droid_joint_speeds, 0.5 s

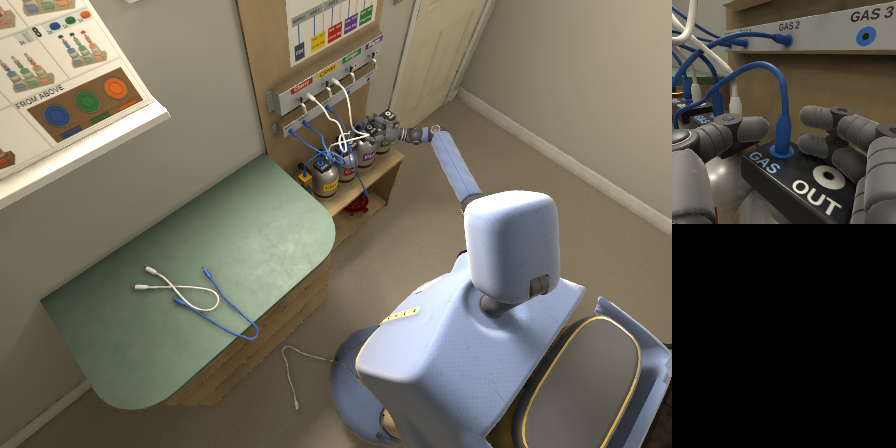R joints 15 40 16 63 -65 32 104, 855 -604 796, 75 65 6, 65 -76 1, 28, tips 0 -26 158, 15 24 160, -15 25 160. Torso joints 640. Base. Camera 151 317 1950, 32 -36 -88, -69 -72 5

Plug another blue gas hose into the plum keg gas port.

[-0.10, 0.08, 0.07, 0.05, -0.06, 0.04, 0.02, 0.80, 0.000, -0.002, 0.001, 0.000, 0.004, 0.000, 0.000, 0.000, 0.000, 0.000, 0.000, 0.000, 0.000]
